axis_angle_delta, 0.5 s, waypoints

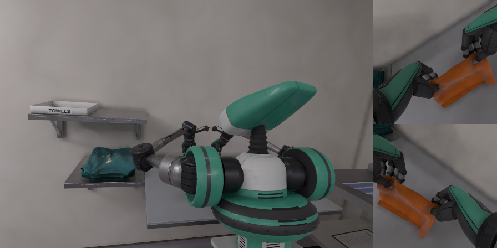R 609 -59 931, -21 18 -96, 97 15 -19, 2, tips 18 41 124, 24 58 126, 3 56 125, -12 49 120, -28 53 109. L 598 76 933, -17 -21 -96, -98 5 17, 2, tips 18 -42 123, 23 -60 125, 3 -58 125, -12 -53 120, -27 -55 109. Base. Camera -509 410 1354, 95 -24 -19, -22 -97 9

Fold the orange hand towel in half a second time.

right position: -1.2 0.1 1.4; rotation: 0.02 -0.92 -0.40 3.0; gripper: 0.0; thumb: 0.2 3.1 -1.6; index: -0.4 -2.0 -0.9; middle: 0.1 -1.0 -0.5; ring: 0.0 0.0 0.0; little: 0.0 0.0 0.0
left position: -0.9 0.1 1.3; rotation: -0.01 -1.00 0.01 2.8; gripper: 0.0; thumb: 0.2 -2.7 -1.4; index: -0.2 1.8 -0.7; middle: 0.1 0.8 -0.4; ring: 0.0 0.0 0.0; little: 0.0 0.0 0.0
base: 0.0 0.0 0.0
